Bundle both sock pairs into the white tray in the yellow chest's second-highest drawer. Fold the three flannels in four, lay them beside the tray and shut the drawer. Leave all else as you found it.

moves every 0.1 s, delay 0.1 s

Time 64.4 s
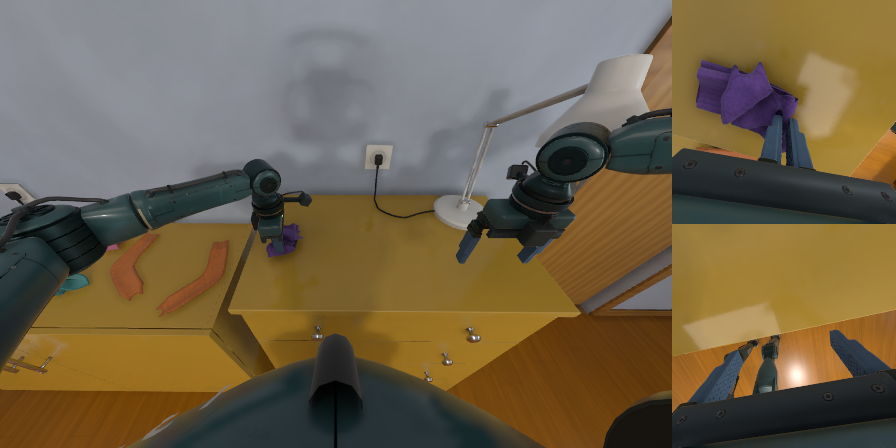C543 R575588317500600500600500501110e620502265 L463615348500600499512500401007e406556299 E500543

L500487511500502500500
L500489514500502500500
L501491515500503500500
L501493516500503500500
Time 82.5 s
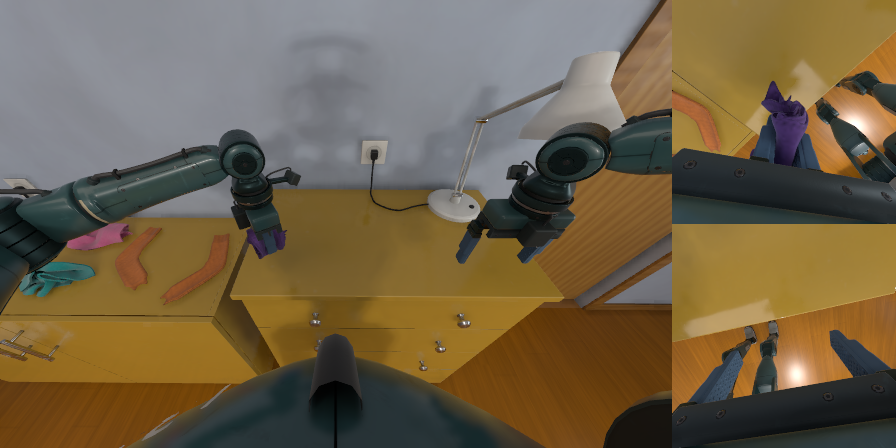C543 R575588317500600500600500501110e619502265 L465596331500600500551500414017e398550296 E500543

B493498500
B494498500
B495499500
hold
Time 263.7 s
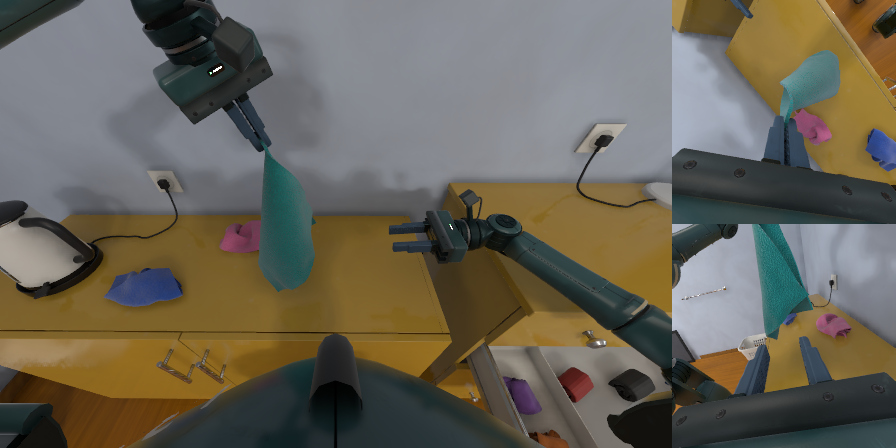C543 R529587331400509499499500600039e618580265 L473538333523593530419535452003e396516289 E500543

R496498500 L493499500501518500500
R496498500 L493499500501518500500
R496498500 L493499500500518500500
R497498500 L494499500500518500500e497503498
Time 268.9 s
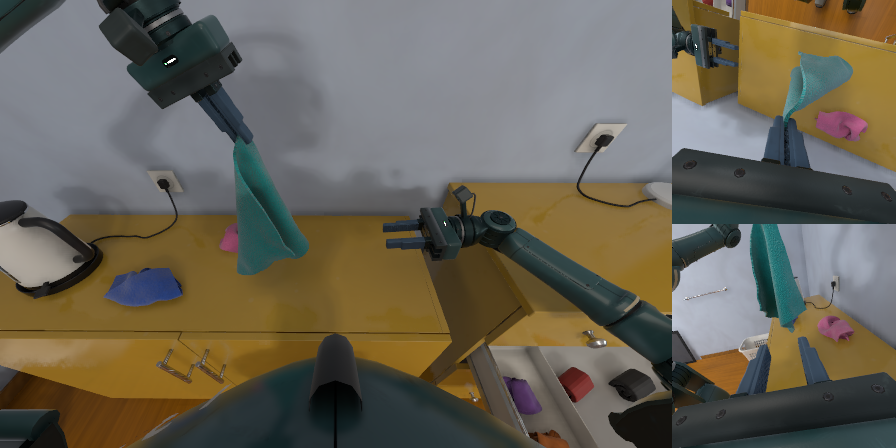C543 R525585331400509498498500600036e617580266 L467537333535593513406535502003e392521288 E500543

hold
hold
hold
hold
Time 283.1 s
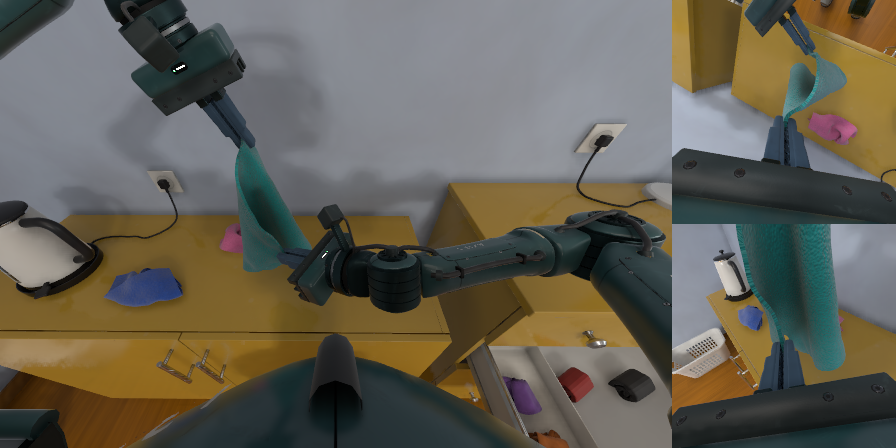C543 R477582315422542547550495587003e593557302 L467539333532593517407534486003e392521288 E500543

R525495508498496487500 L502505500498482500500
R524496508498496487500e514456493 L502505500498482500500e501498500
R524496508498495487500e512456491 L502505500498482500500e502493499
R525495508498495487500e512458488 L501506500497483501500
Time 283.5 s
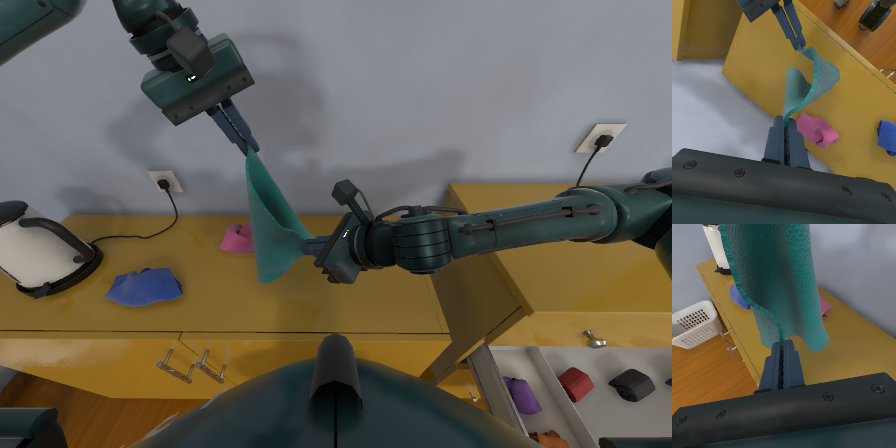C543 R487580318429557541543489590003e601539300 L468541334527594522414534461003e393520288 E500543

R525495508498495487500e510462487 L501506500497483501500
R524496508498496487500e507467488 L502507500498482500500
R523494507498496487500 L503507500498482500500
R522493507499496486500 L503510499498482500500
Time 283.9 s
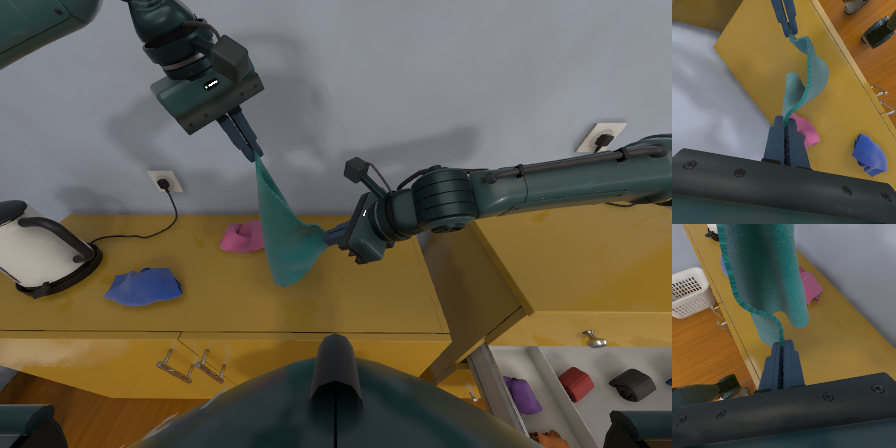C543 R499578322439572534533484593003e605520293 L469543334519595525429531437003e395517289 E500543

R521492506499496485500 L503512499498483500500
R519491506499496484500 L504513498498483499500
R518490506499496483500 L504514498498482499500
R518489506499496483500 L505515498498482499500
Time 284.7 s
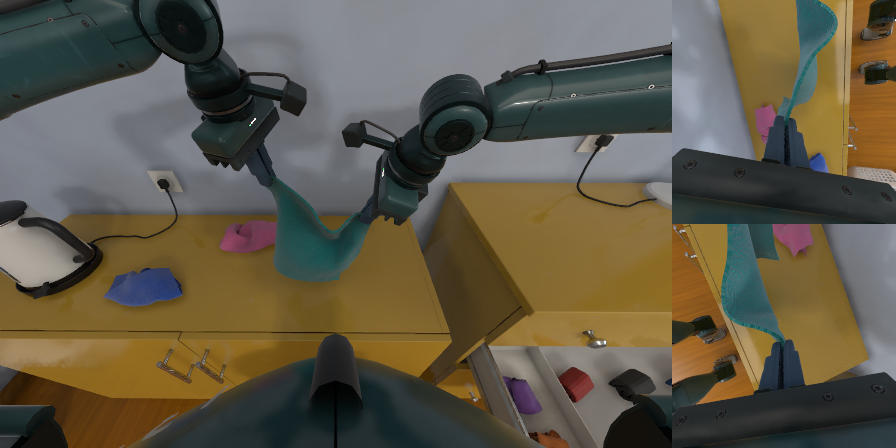C543 R514570327472592528514476596003e601507291 L472554332508596527467528410003e398517292 E500543

R519488506500497484500 L504515498498482499500
R518488506499497484500 L505515498498482499500
R517489506499497485500 L504514497498484499500
R511493504500498490500 L502509498499490500500
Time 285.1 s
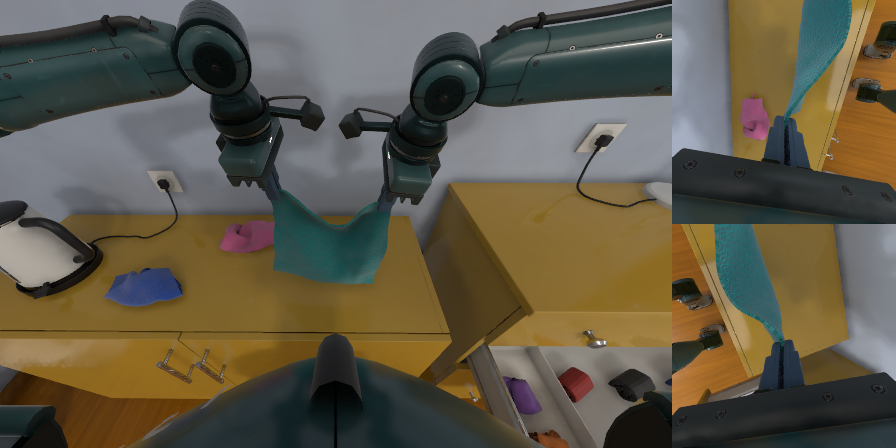C543 R522565330492596526503474597003e597502290 L474561331502596527492527404003e401517294 E500543

R504497502500499496500
hold
hold
hold
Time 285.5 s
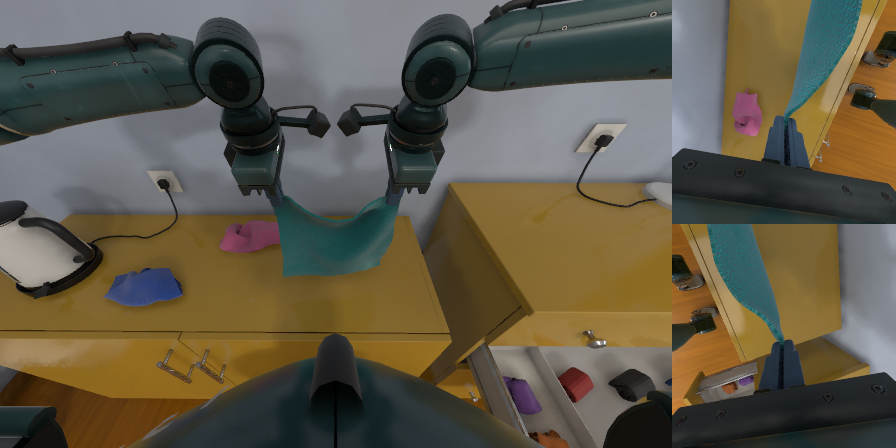C543 R525563331500597526499474597003e595500290 L475563331499597526501526403003e403518295 E500543

hold
hold
hold
hold
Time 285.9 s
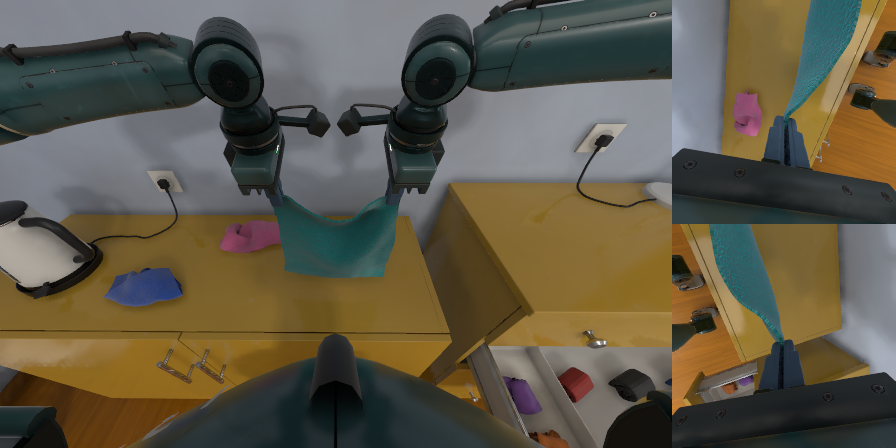C543 R525563331500597526499474597003e595500290 L475563331499597526501526403003e403518295 E500543

hold
hold
hold
hold
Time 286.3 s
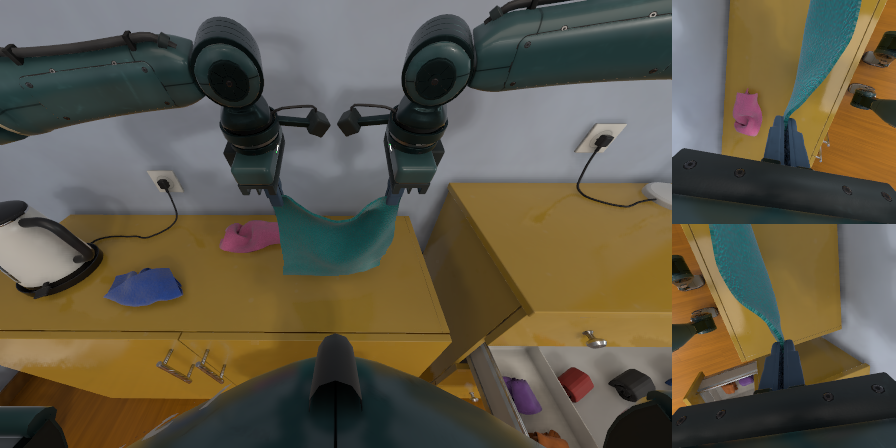C543 R525563331500597526499474597003e595500290 L475563331499597526501526403003e403518295 E500543

hold
hold
hold
hold
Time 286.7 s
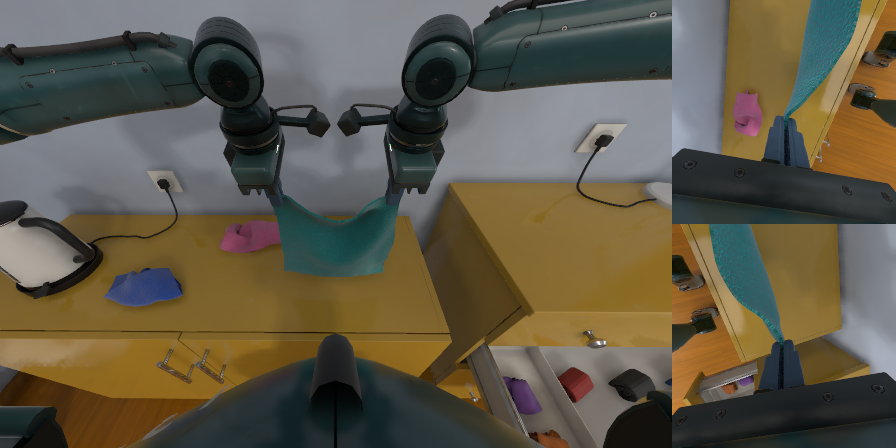C543 R525563331500597526499474597003e595500290 L475563331499597526501526403003e402518295 E500543

hold
hold
hold
hold
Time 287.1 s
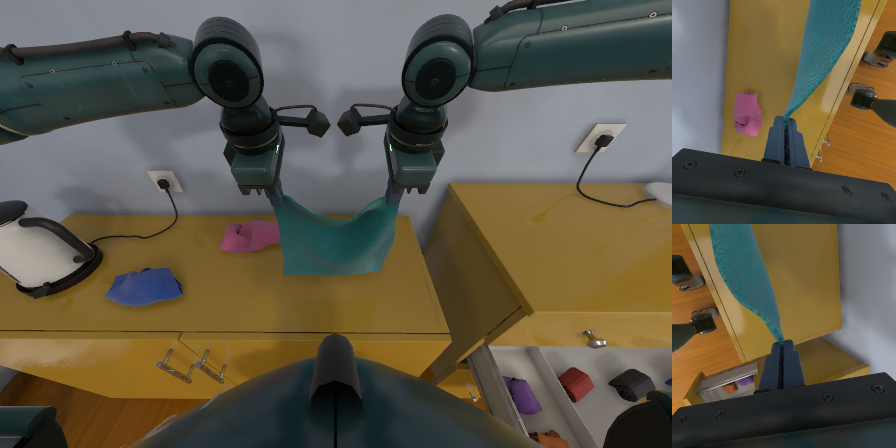C543 R525563331500597526499474597003e595500290 L475563331499597526501526403003e402518295 E500543

hold
hold
hold
hold
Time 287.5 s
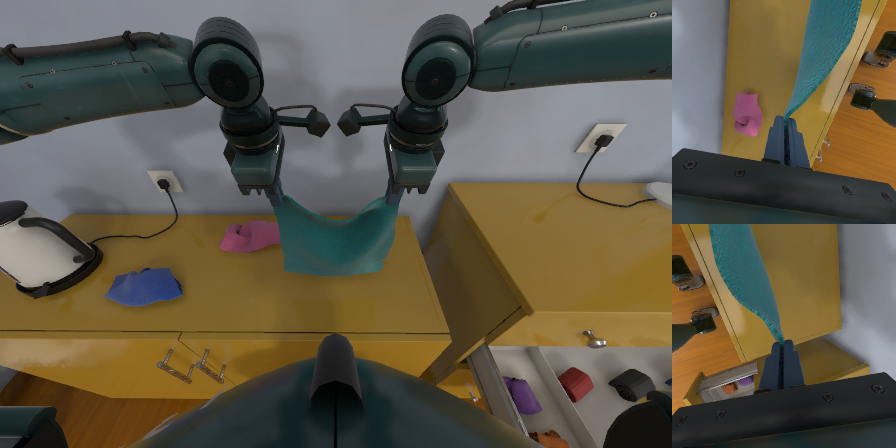C543 R525563331500597526499474597003e595500290 L475563331499597526501526403003e403518295 E500543

hold
hold
hold
hold
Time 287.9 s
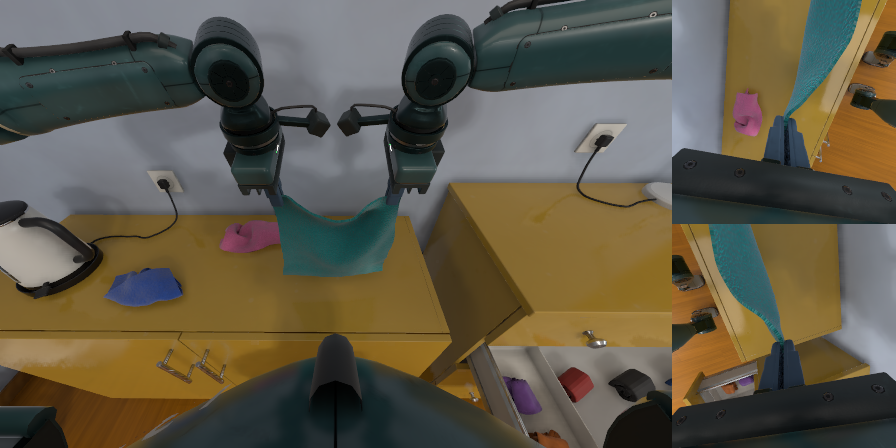C543 R525563331500597526499474597003e595500290 L475563331499597526501526403003e403518295 E500543

hold
hold
hold
hold
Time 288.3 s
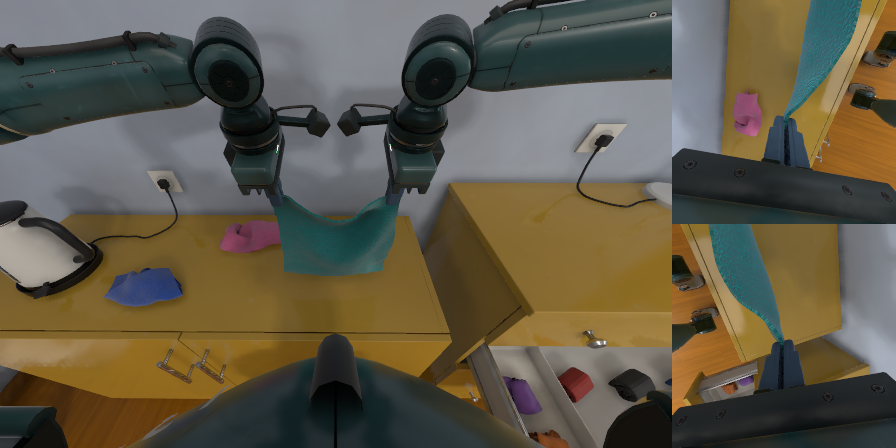C543 R525563331500597526499474597003e595500290 L475563331499597526501526403003e403518295 E500543

hold
hold
hold
R502500500 L499500500
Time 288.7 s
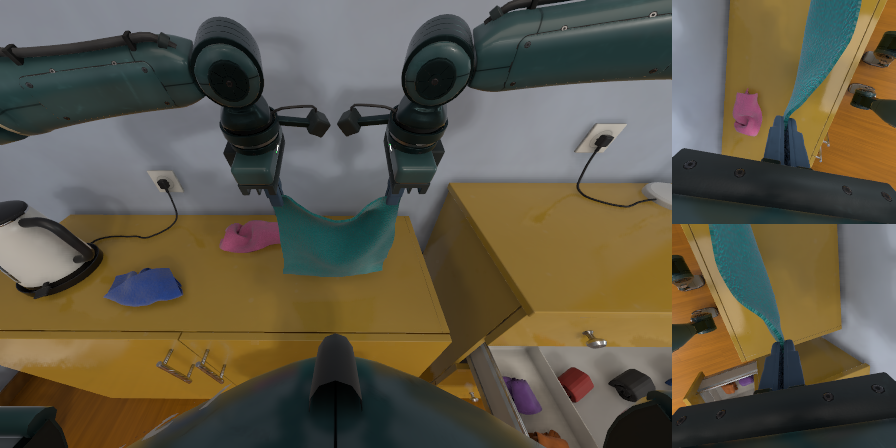C543 R525563331500597526499474597003e595500290 L475563331499597526501526403003e403518295 E500543

R504501500 L497500500
R505501500 L495500500
R505500500 L495500500500499499500
R505500500 L495500500
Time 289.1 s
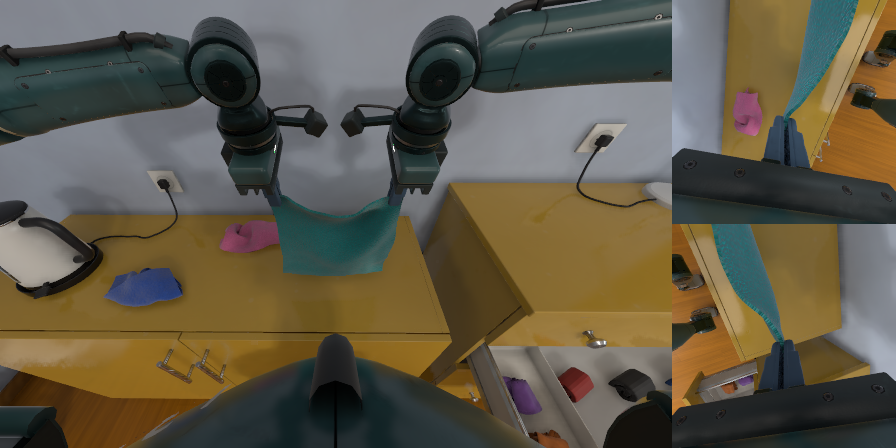C543 R526563331500597526499474597003e596500290 L473563331499597526501526403003e401518294 E500543

R505500500500499501500 L495500500
R505500500 L495500500
R505500500 L496500500
L497500500
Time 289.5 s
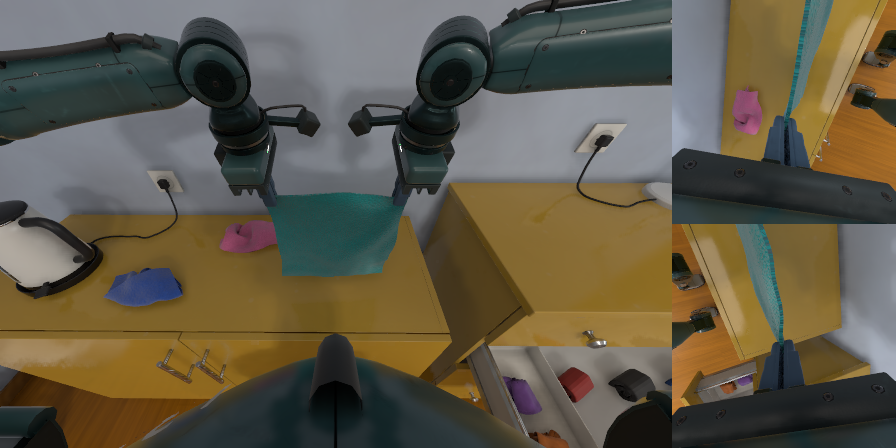C543 R529563331499597526499474597003e598501289 L471563331500597526501526403003e399519293 E500543

R499500500 L501500500
hold
hold
R500500500
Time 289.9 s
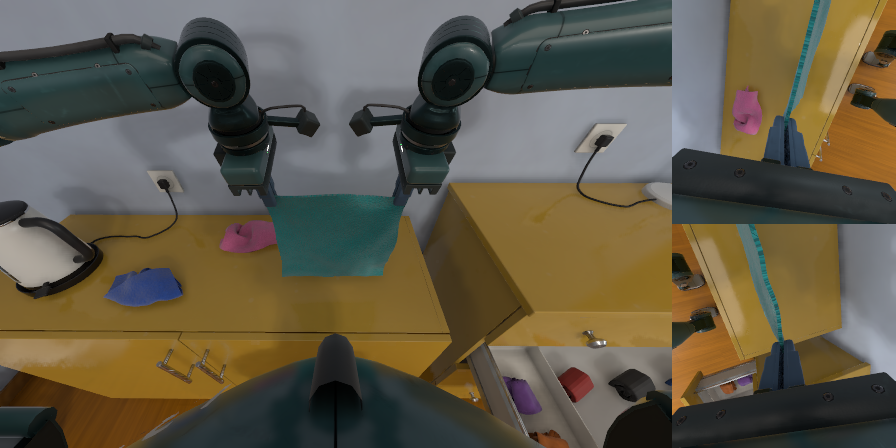C543 R529563331499597526499474597003e599501289 L472563331500597526501526403003e400519293 E500543

hold
hold
hold
hold
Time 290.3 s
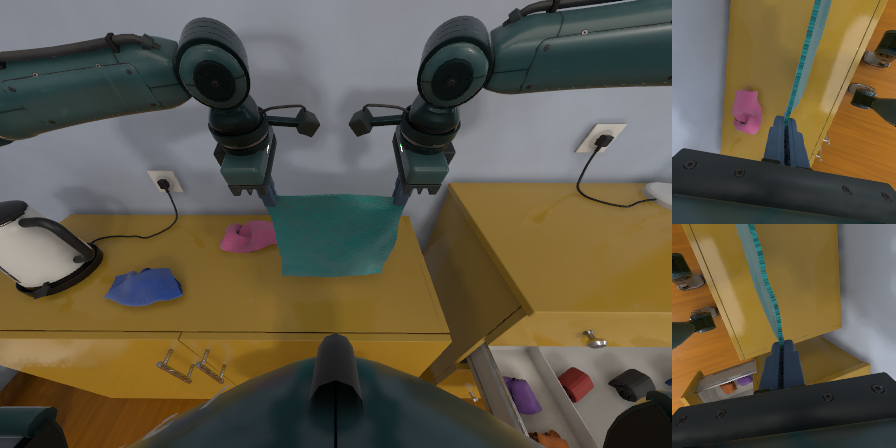C543 R529563331499597526499474597003e598501289 L472563331500597526501526403003e400519293 E500543

hold
hold
hold
hold
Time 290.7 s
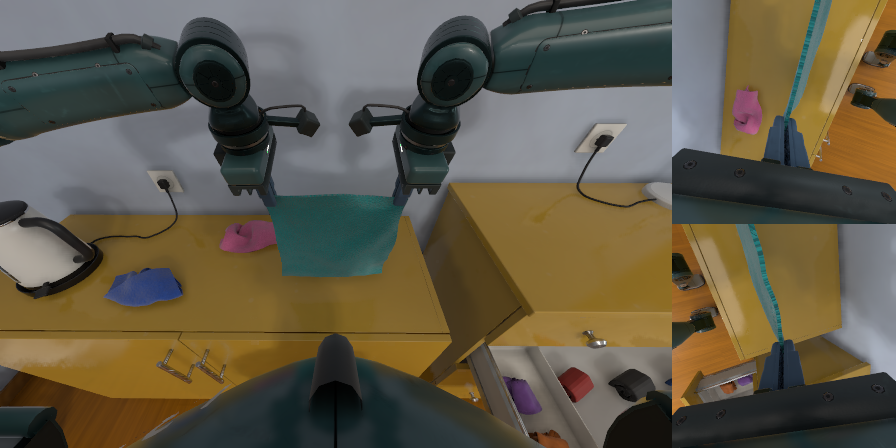C543 R528563331499597526499474597003e598501289 L472563331500597526501526403003e400519293 E500543

hold
hold
hold
hold
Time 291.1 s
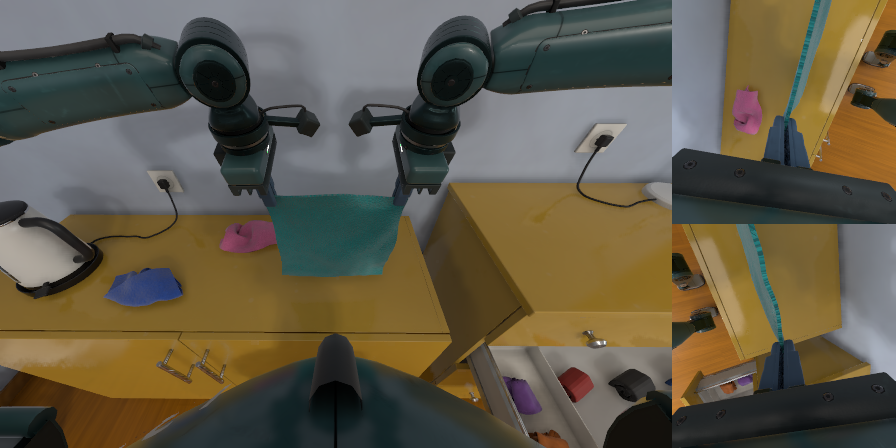C543 R528563331499597526499474597003e598501289 L472563331500597526501526403003e400519293 E500543

hold
hold
hold
R500505493499500499500 L500505493499500500500
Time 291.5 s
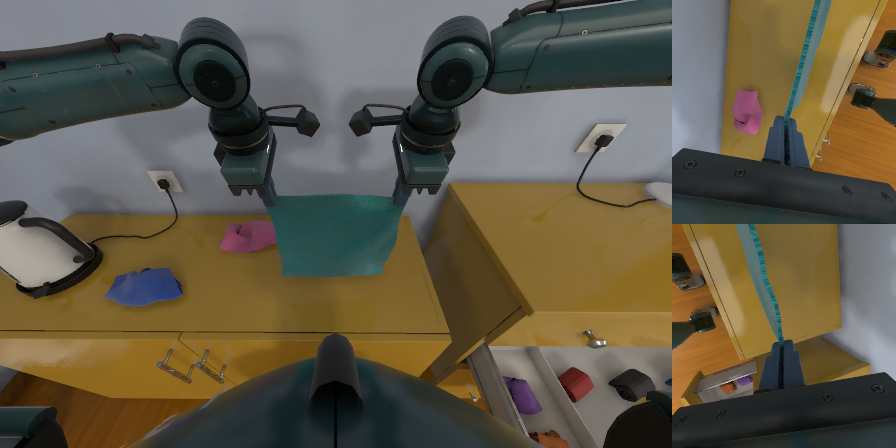C543 R528563331499597526499474597003e598501289 L472563331500597526501526403003e400519293 E500543

R500511486 L500510486498500500500
R500514482498500499500 L500513482497500501500
R500513482 L500513482497500501500
R500513485498500500500 L500514484497500500500
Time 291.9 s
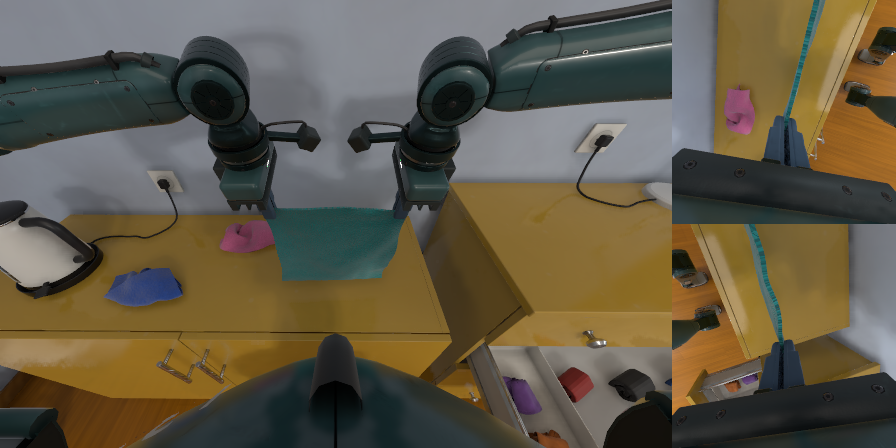C543 R529568325500597524499476597003e599502289 L472567325499597523501523403003e399520293 E500543

R499513487497500500500 L500513487
R499513491 L500512491498500500500
R500512495498500500500 L500512496498500500500
R500512499498500500500 L500513499498500500500
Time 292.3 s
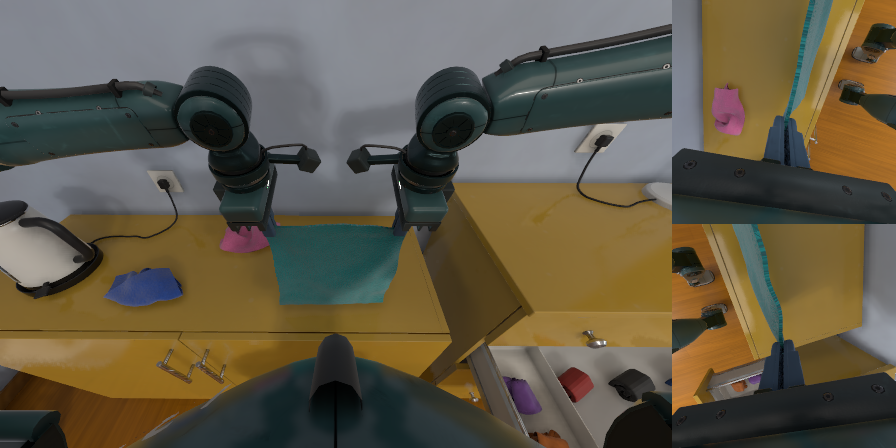C543 R528573321500598521499479598003e600504290 L472573320500598521501521402003e398522293 E500543

R500512502498500500500e497503504 L500512501498500500500
R500512504e496502504 L500512503498500500500
R500512505499500500500 L500512505498499500500
R500513507 L500513508
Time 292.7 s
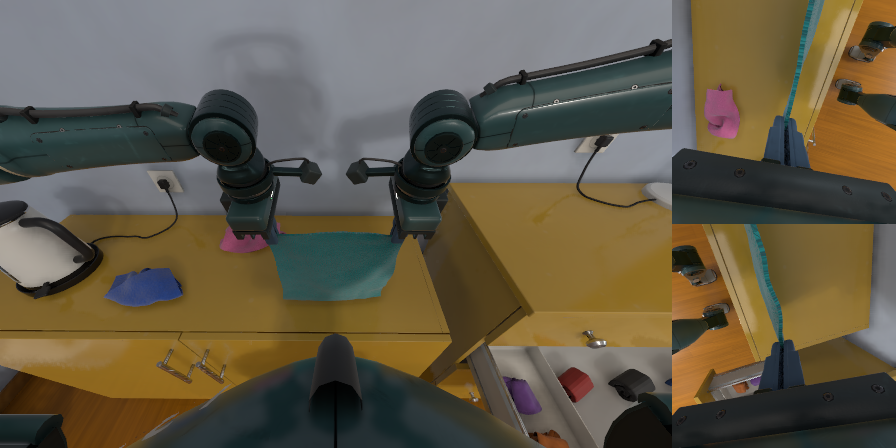C543 R528579322500598518500482598003e598506292 L472579321500598518501518402003e398526294 E500543

R500514511 L500514511
R500514514 L500515514
R500516516 L500516516
R500517519 L499517518
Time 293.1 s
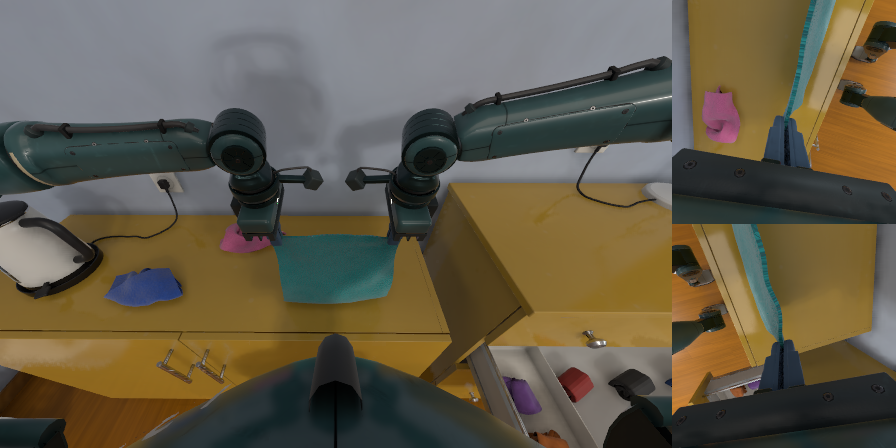C543 R528584326500598518500482598003e597509294 L472584326500599517501517401003e399528295 E500543

R501520520 L499519520e505505504
R501520522 L500520522e506507505
R500521523 L500521524e507511506
R500522523 L499522524e508510506
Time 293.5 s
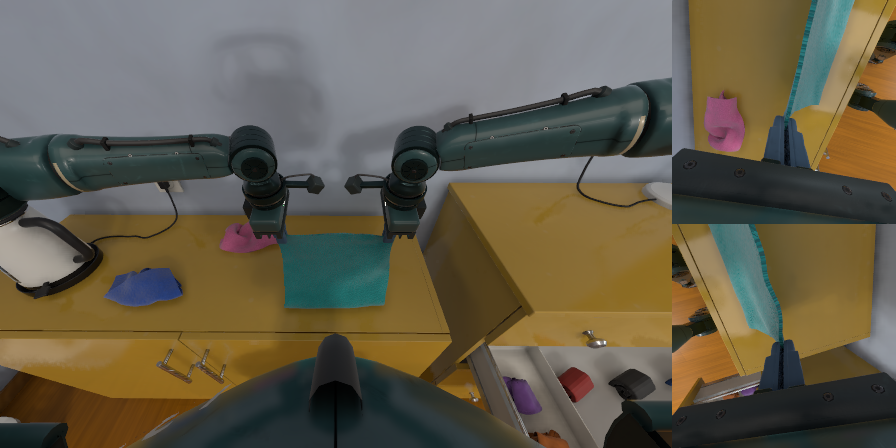C543 R528593335500598518500482598003e595514298 L472592335500599517501517401003e401531297 E500543

R500522523 L499522523e508510506
R501521523 L500521523
R501521524 L500521523
R501523523 L499522523
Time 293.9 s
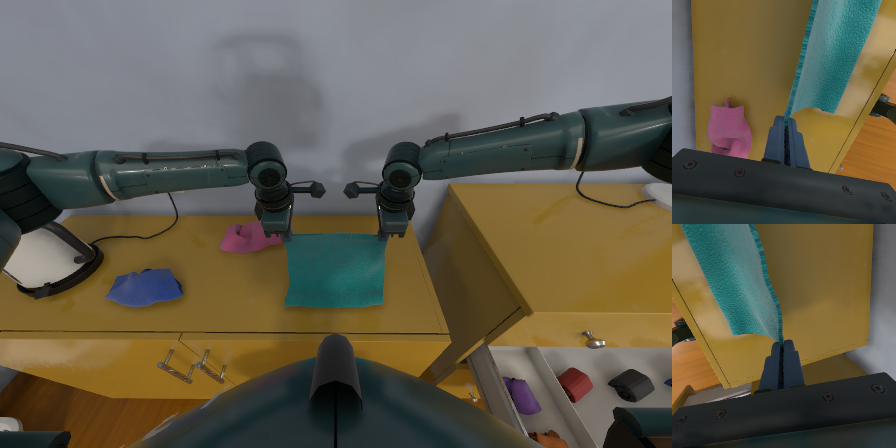C543 R528604346500598518499482598003e590522303 L472604346500599517501517401003e406538301 E500543

R500522523 L499522524
R500521523500500499500 L499522523
R501519522e485513508 L500520521
R501513514 L499512514
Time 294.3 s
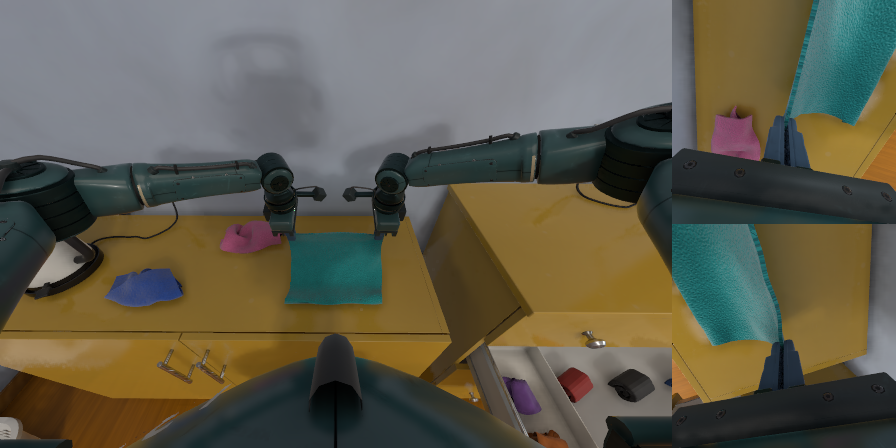C543 R528612355501598518499482598003e586527306 L471612355500599517501517401003e409542303 E500543

hold
hold
hold
L500500500
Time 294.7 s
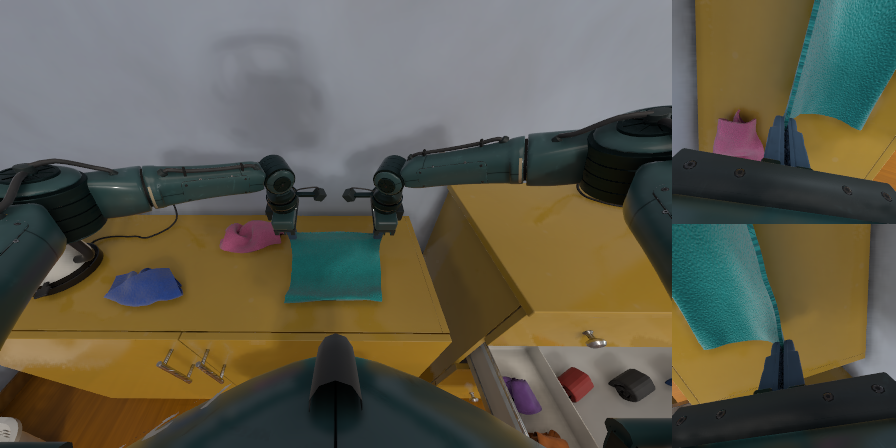C543 R528613357500598518499482598003e584529307 L471613357500599517501517401003e411544304 E500543

R500500502 L500500502501500501500
R500499510503500500500 L500500510503500501500
R500500519506499500500 L500500520506500500500
R500500525508499500500 L500501525508500500500
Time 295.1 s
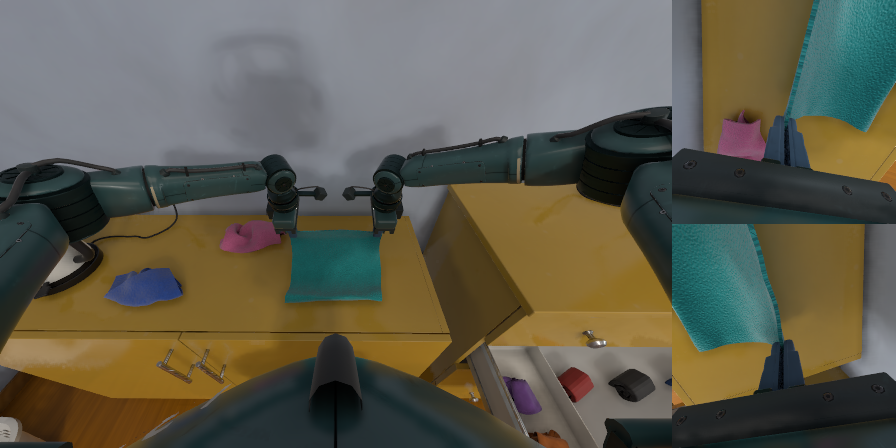C543 R528613360500598521499479598003e583529308 L471613360499598520501520402003e412544304 E500543

R500500526508500500500 L500500525509500500500e508498504
R500499525508500500500 L500500525509500500500
R500499524508500500500 L500499525509500500500
R500499525509499500500 L500500525509500500500
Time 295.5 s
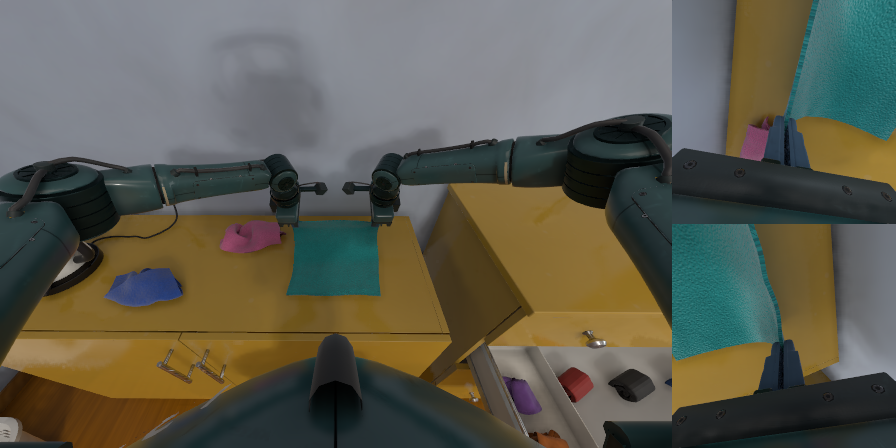C543 R528614371500595532499468595003e581531309 L472614370499595532500532405003e415544305 E500543

R500499524508499500500e492500502 L500500523508500500500
R500500515505500500500e493500502 L500500514505500500500
hold
hold
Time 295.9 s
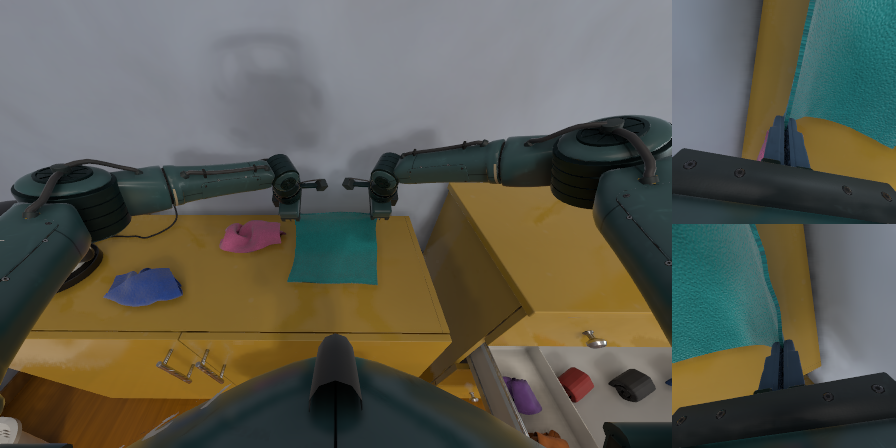C543 R528613379499592540499460592003e578532309 L472613378500592540500540408003e418545306 E500543

hold
hold
hold
R500500489501500500500 L499500490501499500500
R500500478 L499500479
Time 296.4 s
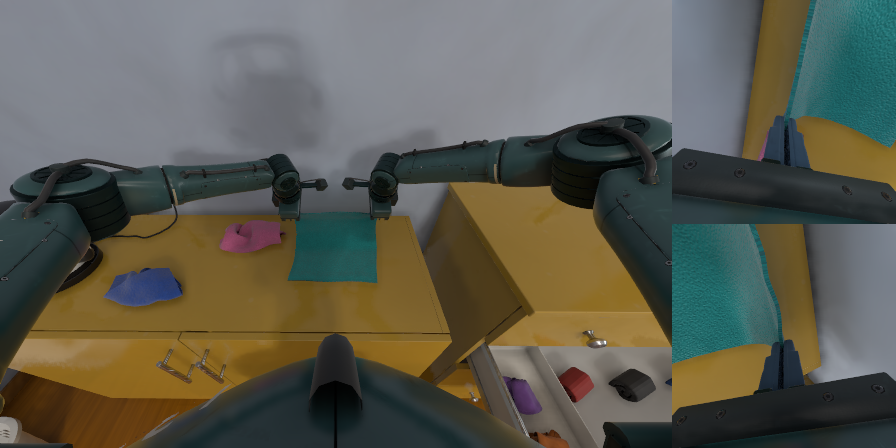C543 R528613377499592540499460592003e579531309 L472613376499591541501541409003e416545305 E500543

R499501473 L499501474
R499503475501500499500 L499503475
R499507477503500499500 L499507476502500500500e487499494
R499509478505500500500 L499509477505500500500e486500493
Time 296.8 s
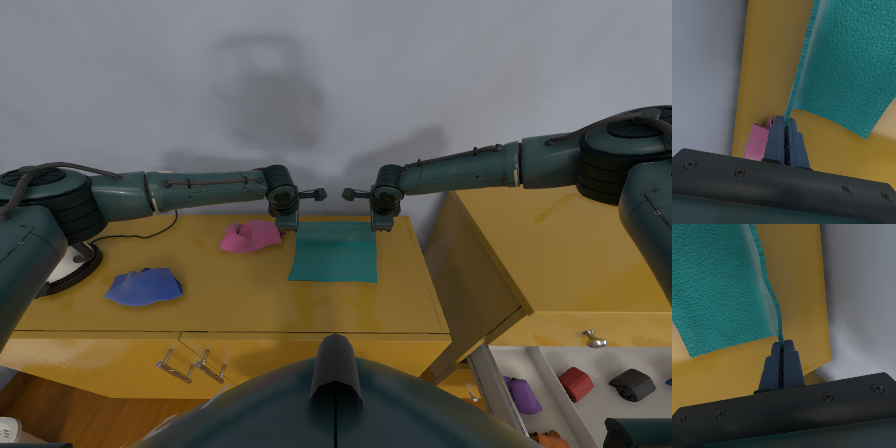C543 R527614368500591542499458591003e582529308 L471614367499591542501542409003e411545304 E500543

R499511478506500500500e509505498 L499511479506500500500e489505495
R500513479506500500500e511513497 L499513479506500501500e492506495
R499514481506500500500e509514498 L499514480506500501500
R500513482507500500500 L499513482506500500500
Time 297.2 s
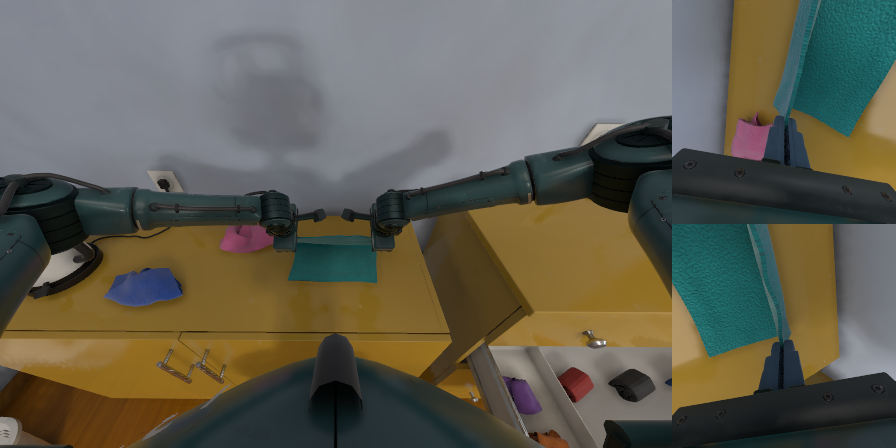C543 R527619358499587549499451587003e586531307 L471619358499587550501550413003e407546301 E500543

R499513483506500500500 L499514483506500500500
R499514485505500500500 L499514485505500500500
R500514488505500500500 L499514487505500500500
R500515488505501500500 L499514488505500500500
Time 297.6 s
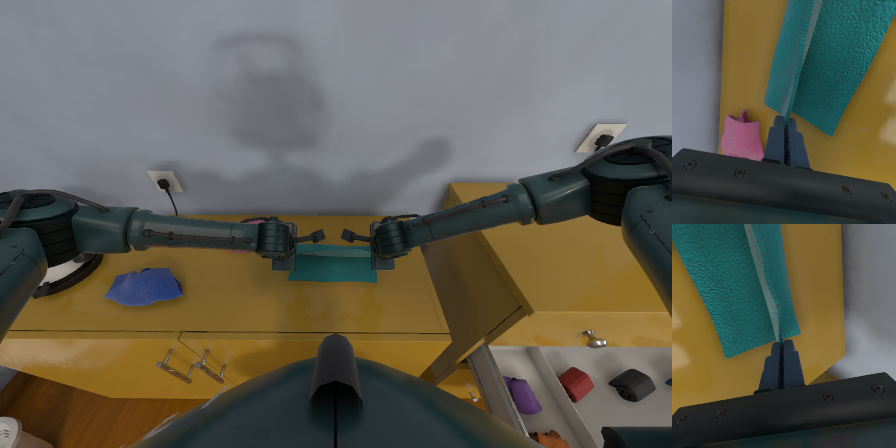C543 R527625351499583556499444583003e588536306 L471625351499583556501556417003e404550299 E500543

R500515488505501499500 L500515488505500500500
R500514489505500499500 L500514490505500500500
R500508494 L500509493
R500503498
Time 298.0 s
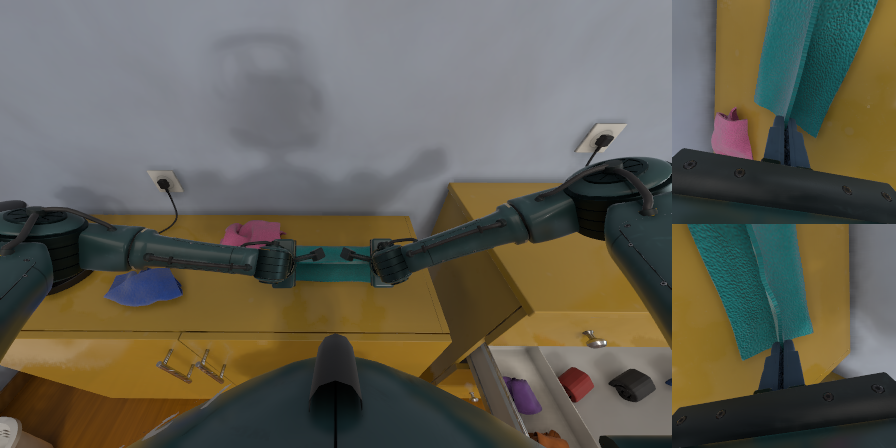C543 R527630347500579562499438579003e588543306 L471630346500579562501562421003e403556297 E500543

hold
R500500500
R500500499
R500502497501500500500 L500502499501500501500
R500504494e503509498 L500504498
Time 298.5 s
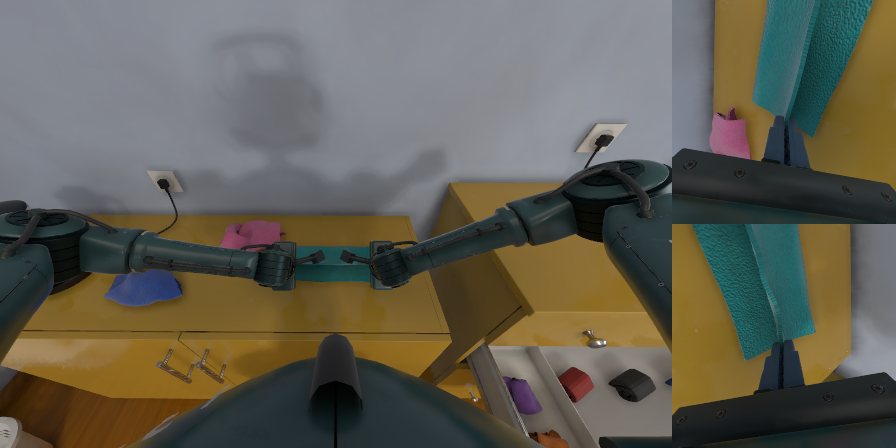C543 R527631346500578562499438578003e588543306 L471631346499579562501562421003e403557297 E500543

R499506492501500500500e505513497 L500506497501500500500
R499506492e504513497 L500505497502500500500
R499506492502500500500 L499506496
R499505492 L500505496
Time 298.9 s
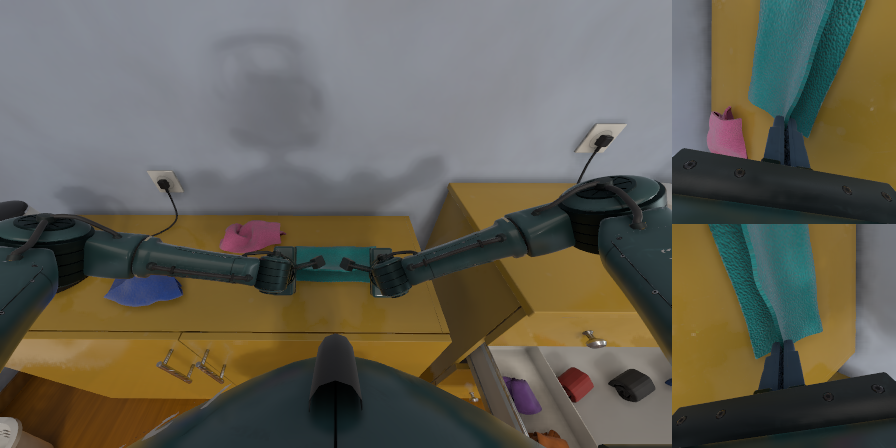C543 R526634343500577563499437577003e589549305 L471634345499577563501563423003e404559297 E500543

R499506491 L500506497501500500500
R499506492501500500500 L500505497502500500500
L500503498
R500501498
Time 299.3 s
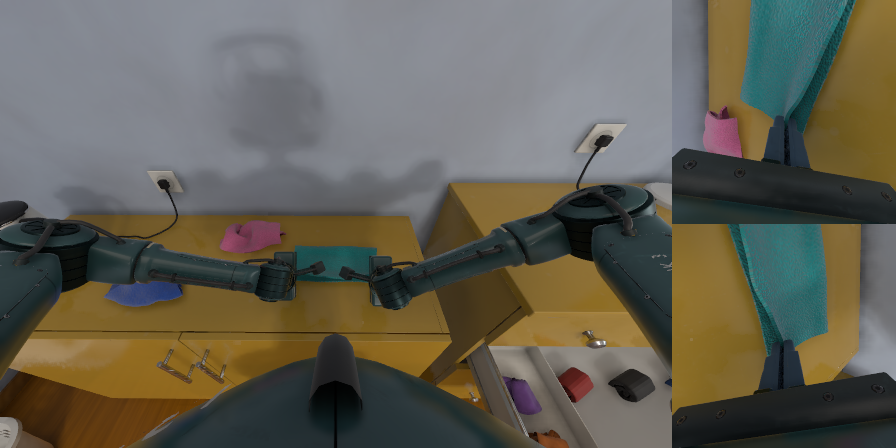C543 R526636340500577564499436577003e589551305 L471636343499576565501565424003e404560297 E500543

hold
R500500500
L500500500
R500500500500500500510 L500500500500500500510
R500500500500500500506 L500500500500500500506
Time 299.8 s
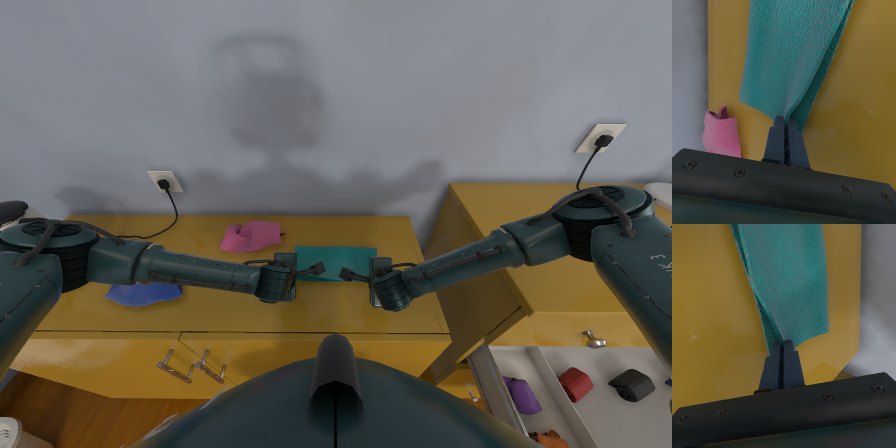C543 R526636340500577564499436577003e589551305 L471636343499576565501565424003e404561296 E500543

hold
hold
L500500500500500500497
hold
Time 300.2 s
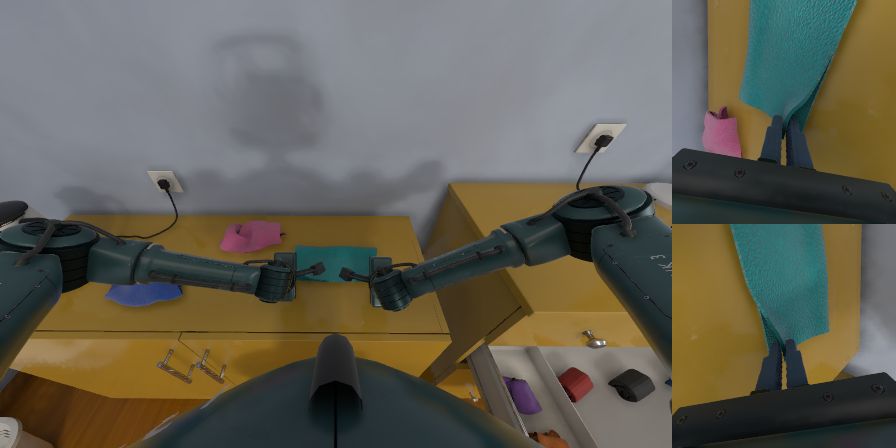C543 R526636340500577564499436577007e589551305 L471636343499576565501565424007e404561296 E500543

L500500500500500500505
hold
hold
hold
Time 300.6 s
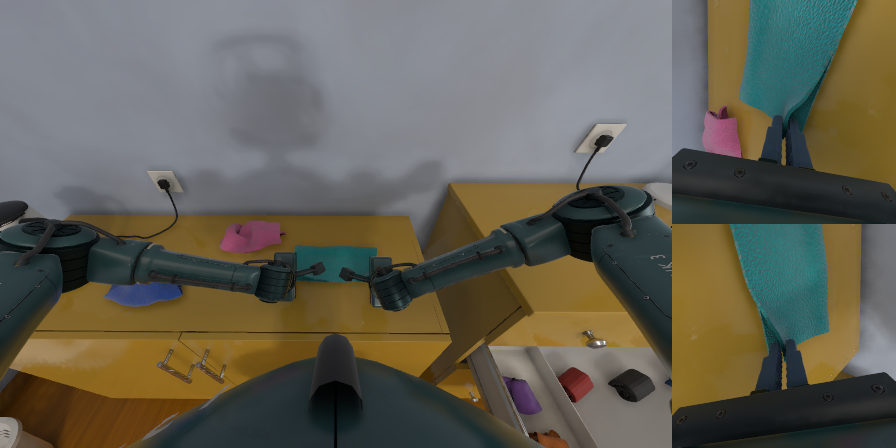C543 R526636340500577564499436577007e589551305 L471636343499576565501565424007e404561296 E500543

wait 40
R500500500500500500507 L500500500500500500507
R500499499 L500500499
R500499497 L500499497
R500497495 L500497495
R500496493 L500496492
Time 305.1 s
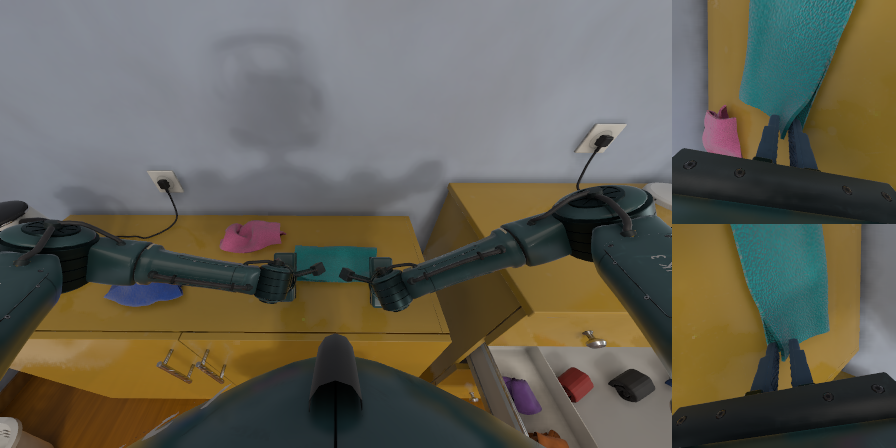C543 R526635339500577564499436577014e589551305 L471635343499576565501565424014e404561296 E500543

R500494492 L500495491
R500494490 L500494490
R500493490 L500492490499500500500
R501491491499501501500 L499491490
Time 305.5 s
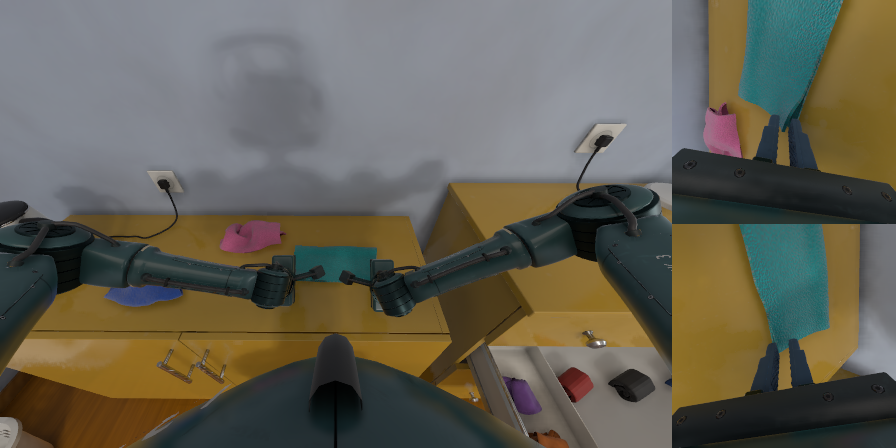C543 R526633336500577564499436577014e590551305 L471633339499576565501565424014e403560296 E500543

R502488492496504503500 L497489491497499499500e493490499
R502486492493508505500 L496486491494498498500
R502484492492510506500e507487498 L495483492493498498500
R503482493492510507500 L493482494493498499500
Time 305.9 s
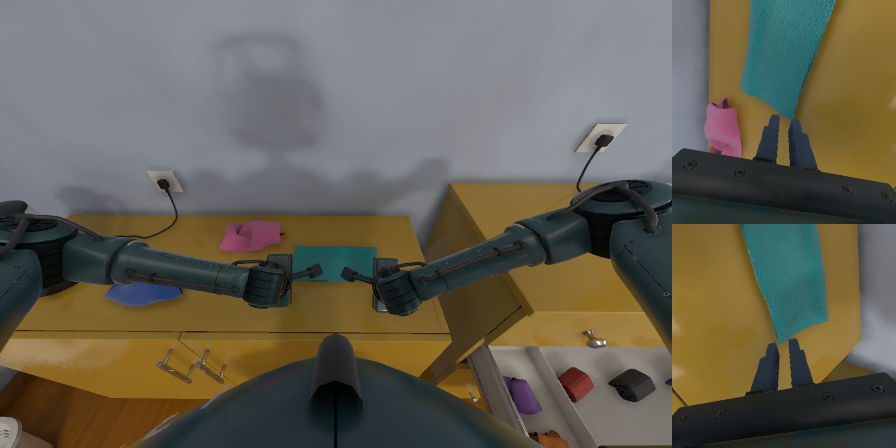C543 R527627331500581559509441581014e593547304 L469627335499580560503560420014e399555295 E500543

R503481494491509507500 L493481494493497498500
R503482494491510506500 L493481494493497498500
R502482493491510506500 L493482494493498498500
R502482494492509506500 L494483494493498499500
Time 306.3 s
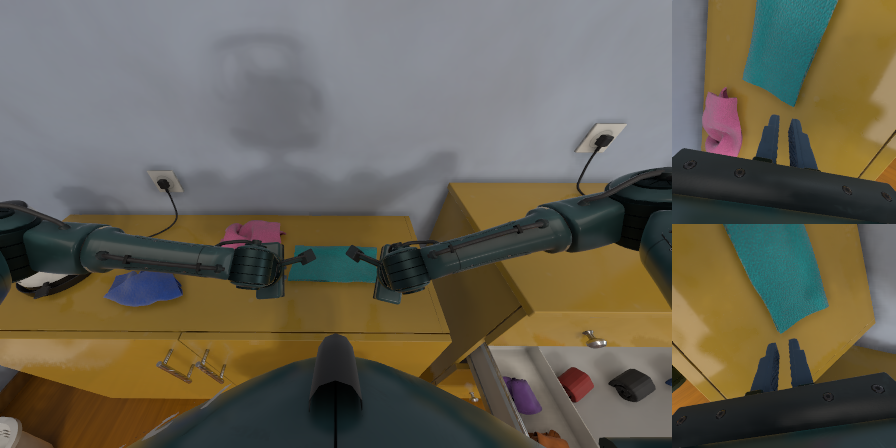C543 R528620329500587549523452585014e597543302 L467620332499585552507552415014e395550293 E500543

R502489496495506504500 L496489496
hold
R500500500
hold
